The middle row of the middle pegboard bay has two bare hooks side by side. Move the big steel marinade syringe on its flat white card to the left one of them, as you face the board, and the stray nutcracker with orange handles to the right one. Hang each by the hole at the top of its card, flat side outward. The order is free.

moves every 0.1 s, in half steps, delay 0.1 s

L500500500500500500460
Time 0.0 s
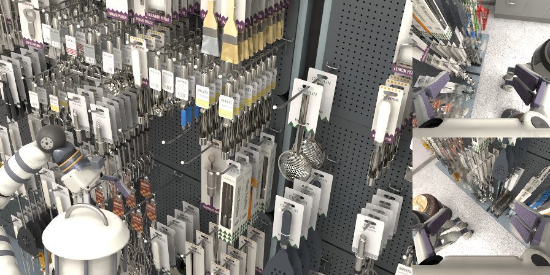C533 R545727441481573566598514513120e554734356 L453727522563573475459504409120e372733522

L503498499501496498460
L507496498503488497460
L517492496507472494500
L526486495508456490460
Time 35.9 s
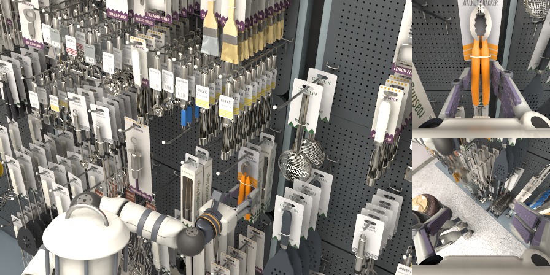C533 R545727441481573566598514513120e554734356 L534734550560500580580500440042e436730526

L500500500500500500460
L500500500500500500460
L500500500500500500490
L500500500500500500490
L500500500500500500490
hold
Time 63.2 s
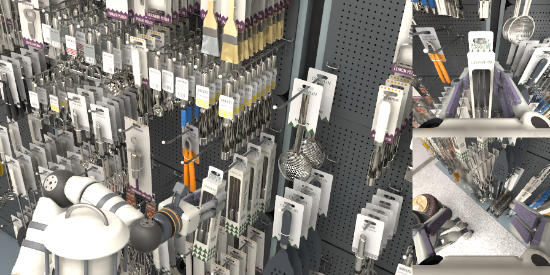C533 R545727441481573566598514513120e554734356 L511712519559517579580500440042e425707517

L511510515503500499500
L511510515503500497500
L512510513
L509510514503500497500
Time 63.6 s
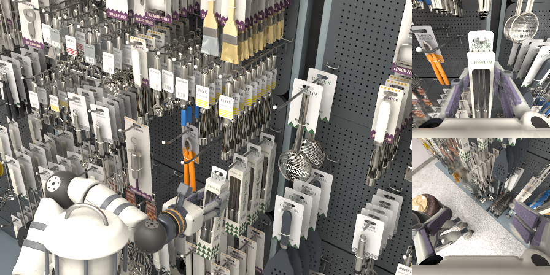C533 R545727441481573566598514513120e554734356 L513714522559515579580500440042e426708518

L509510514
L511510515503500497500
L514508518505500498500
L515504521506500496500
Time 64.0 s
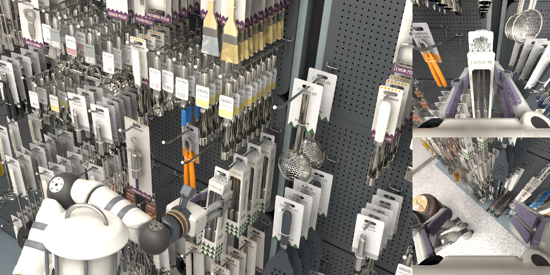C533 R545727441481573566598514513120e554734356 L515716525560513579580500440042e426710520

L520500527508500495500
L523500530509500493500
L524502533512500492500
L523502530512502492500
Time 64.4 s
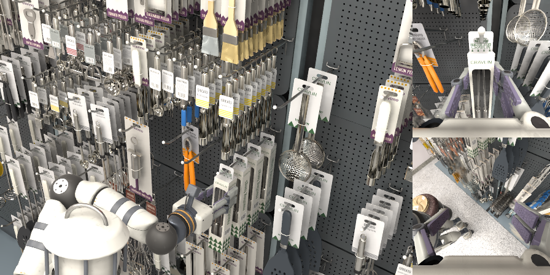C533 R545727441481573566598514513120e554734356 L519717530560507580580500440042e428712521

L514502520
hold
L501500503
hold
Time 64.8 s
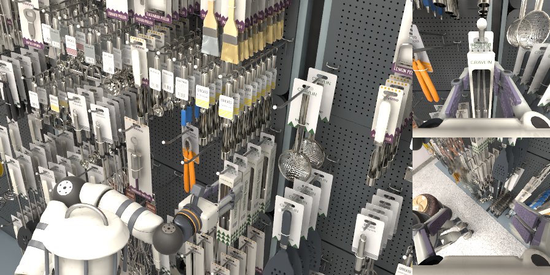C533 R545727441481573566598514513120e554734356 L522717534560500580580500440042e428715522

hold
L500500500500500500520
hold
hold
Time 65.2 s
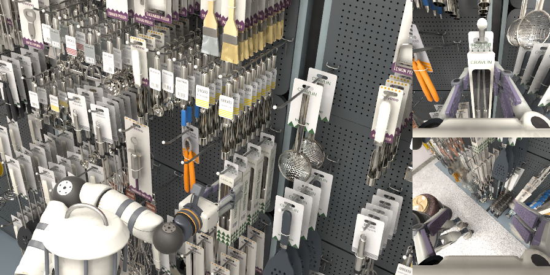C533 R545727441481573566598514513120e554734356 L522717534560500580580500440042e428715522

hold
hold
hold
L496500494
L491500486
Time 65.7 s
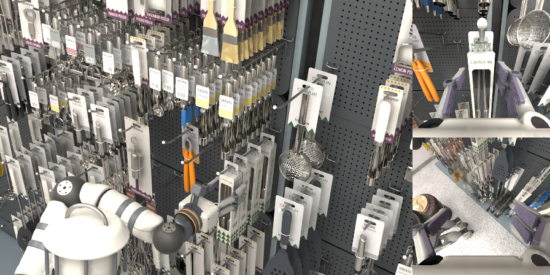C533 R545727441481573566598514513120e554734356 L522717534560500580580500440062e428715522

L480500473
L469500458
L457500449
L450498446497498501500
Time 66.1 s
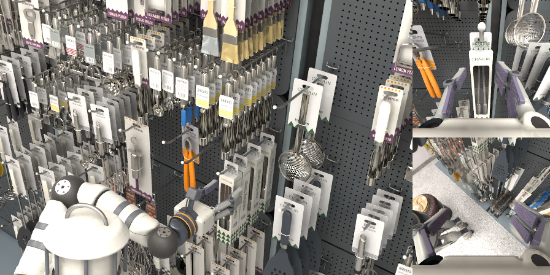C533 R545727441481573566598514513120e554734356 L518717530561500580580500439062e427713521

L444496451494498504500
L439494453492498505500
L442496461492498505500
L455496472494498504500
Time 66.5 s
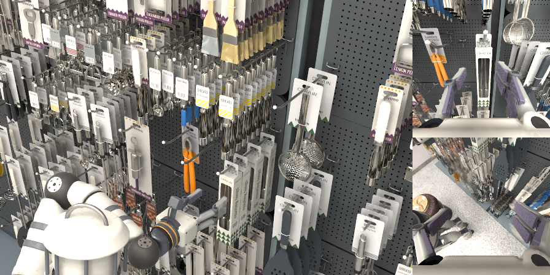C533 R545727441481573566598514513120e554734356 L507716519561504580580500439062e423709520

L474498484496498505500
hold
hold
L500500500
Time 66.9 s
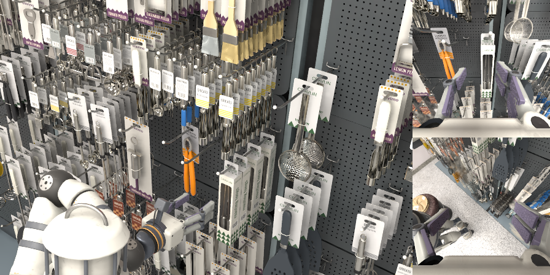C533 R545727441481573566598514513120e554734356 L502716516560507580580500440062e421708519

hold
hold
hold
hold
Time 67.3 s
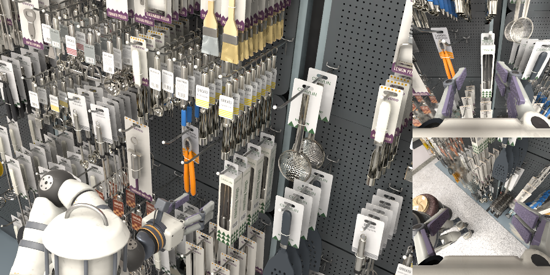C533 R545727441481573566598514513120e554734356 L502716516560507580580500440062e422708519

hold
hold
hold
hold
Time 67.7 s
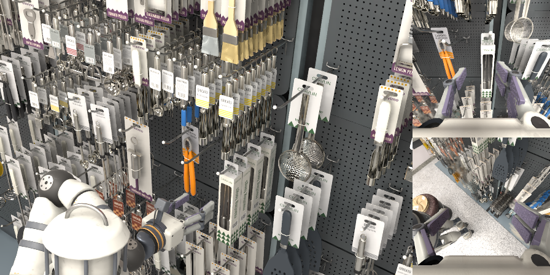C533 R545727441481573566598514513120e554734356 L502716516560507580580500440062e422708519

done
